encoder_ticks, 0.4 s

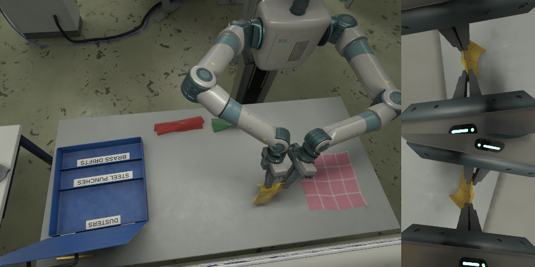R joints 110 36 -117 102 84 -61 -25, 706 -195 1043, 36 3 -93, 93 5 36, 2. L joints 91 8 -94 85 73 -67 -10, 708 -115 1023, 36 -25 -90, -93 -4 -36, 7. Torso joints 754. Base. Camera 943 -543 2045, -45 8 -89, 11 99 4
3302,2453,713,3205,2999,1348,1760,2,3087,2145,982,3015,2878,1280,1938,7,754,0,0,2048

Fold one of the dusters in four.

3282,2461,710,3160,2945,1383,1742,0,3074,2100,977,2928,2834,1316,1907,8,755,0,0,2048
